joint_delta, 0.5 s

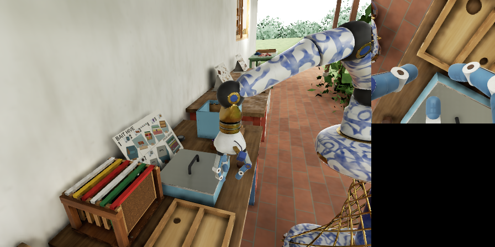R joints -36 52 -34 72 29 64 24, 612 167 250, 2 0 -100, 91 -40 2, 40, tips 0 -28 147, 24 14 147, -24 14 147. Torso joints 595. Base. Camera 735 699 649, 0 -92 -38, -100 4 -8

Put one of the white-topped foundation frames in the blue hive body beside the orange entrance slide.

R500500500501500499499499i500500500m500500500 B533491499
